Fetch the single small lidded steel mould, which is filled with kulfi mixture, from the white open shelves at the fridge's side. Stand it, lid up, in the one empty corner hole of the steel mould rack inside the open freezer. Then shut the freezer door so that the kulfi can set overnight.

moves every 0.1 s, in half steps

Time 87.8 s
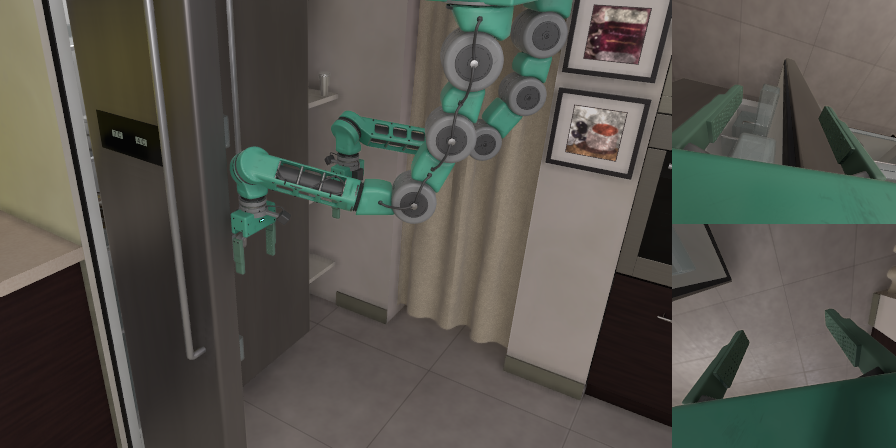C525 R512669643500600500555500583104e606613648 L454669564500600500445500417104e547618554

hold
R507504504 L502496499498502499500
R516512511500498500500 L507492496496506501500
R534526522500496500500 L517484492491512502500
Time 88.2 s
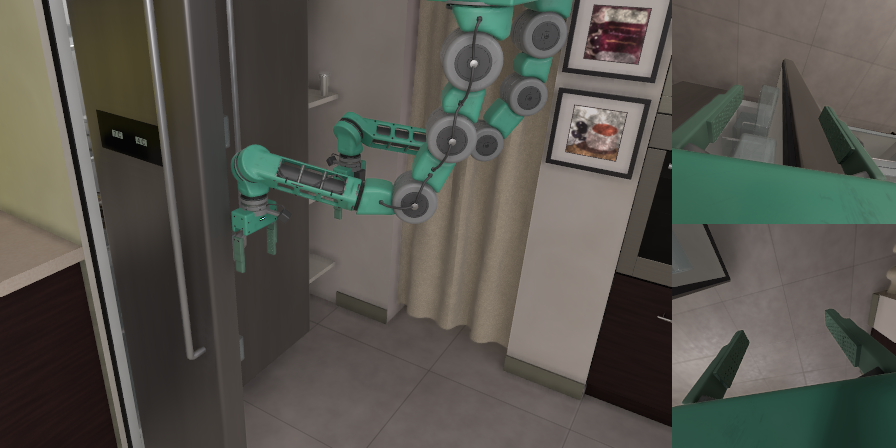C525 R514670645500600500555500584104e608614648 L455667563500600498442498419104e548618554

R550538530501494498500 L526476486489518501500
R565548536501492498500 L532466482485524502500
R572552540502492501500 L534462480482528504500
R582552541502492499500 L536460481481530503500
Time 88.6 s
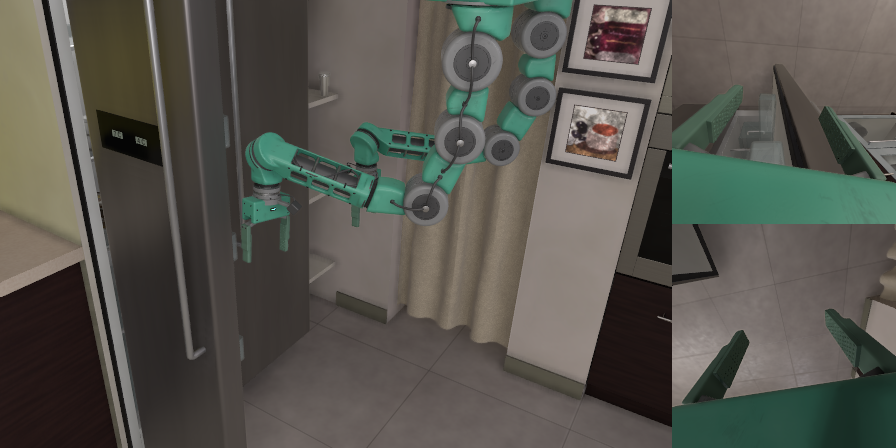C525 R528681653501600501550499587104e620618650 L462660559496599487428488431104e555619554

R589548539501492498500 L539460479481530503500
R591544537501492498500 L537458479481530503500
R595542532501492498500 L537458479479530502500
R596536528500490500500 L537458479479530502500
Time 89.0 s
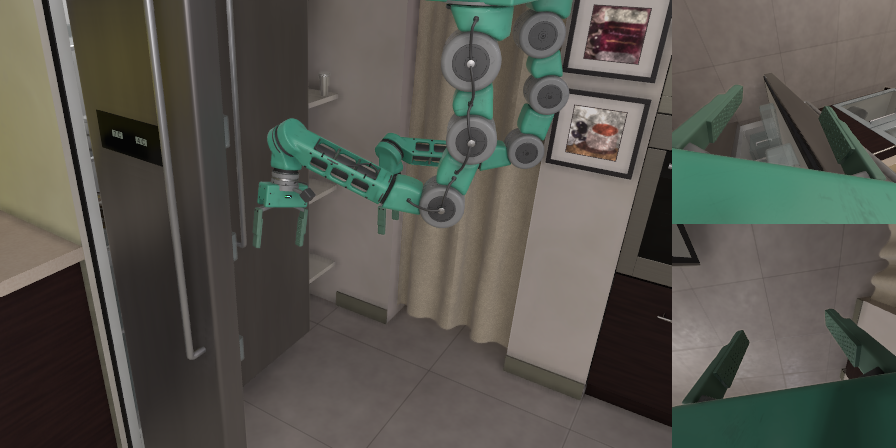C525 R548690660502600501544499590104e638619649 L470651555489596474415477452104e564620553

R597530524500490500500 L535458478481530503500
R601526519502492499500 L536458481481528503500
R602520513501492498500 L534458480481528503500
R605514510500490500500 L534458480481530503500
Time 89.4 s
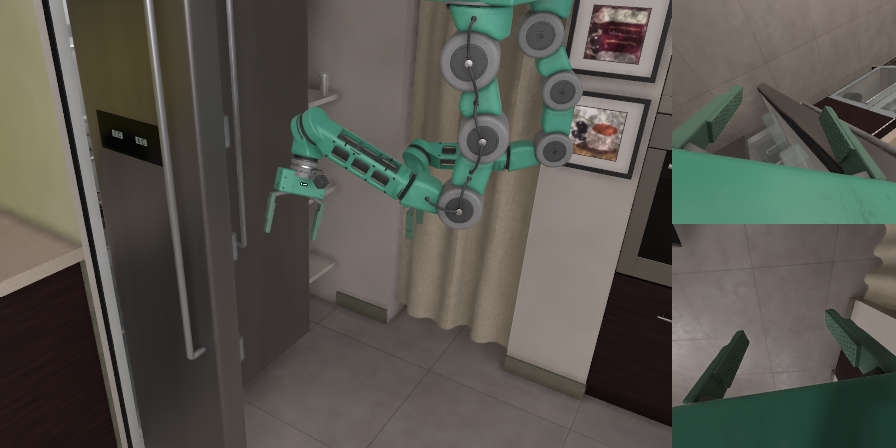C525 R570695664502600501538499592104e657617645 L478642550479591464408469475104e574620550

R606508506500490500500 L534458480481530503500
R601504501500492500500 L536456483481530503500
R590498497500494500500 L534456482481530503500
R571496497500494500500 L532458482481528503500
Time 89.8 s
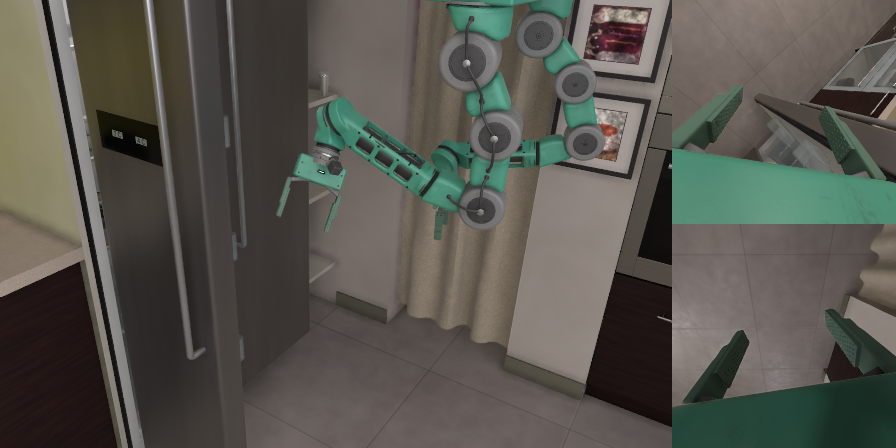C525 R590695664501600501533499595104e675609638 L485632547468585458406465501104e585618546

R549496497 L529464485482524504500
R525498499500498500500 L520472489487520503500
L515480492491514502500
R502500501 L507488496
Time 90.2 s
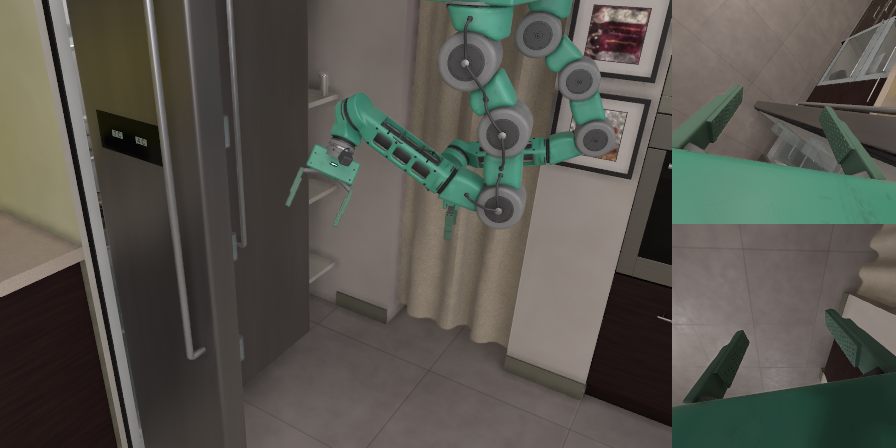C525 R595695664501600500531499595104e681605634 L489627544461580455408464517104e594615542

L502496499498502499500
hold
hold
hold
B501500498
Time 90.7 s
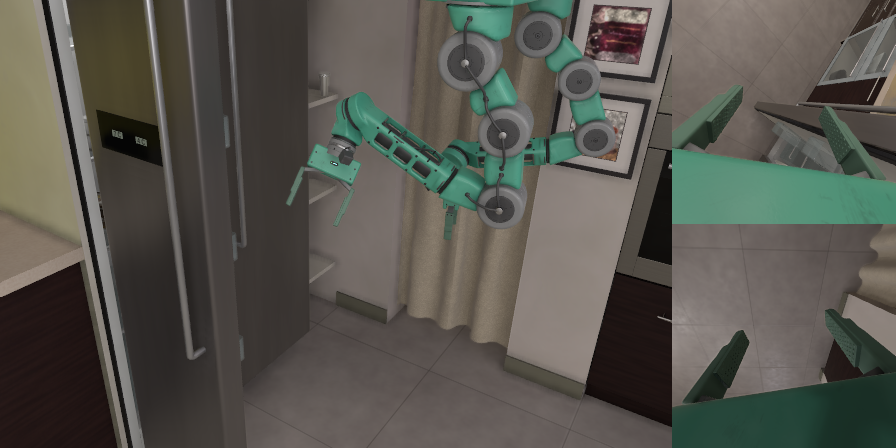C525 R595695664501600501531499595104e681605634 L490626544461580455408465517104e595615542

B503501492
B505501485
B507502477
B510503469
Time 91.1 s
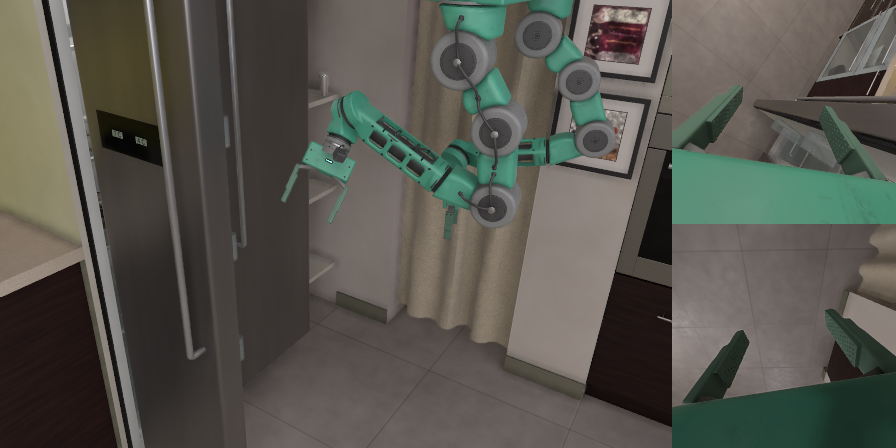C525 R596695665501600501535499594104e680605632 L485627550459580457409465521104e590615543

B513503462
B515503456
B517504450
B519505444
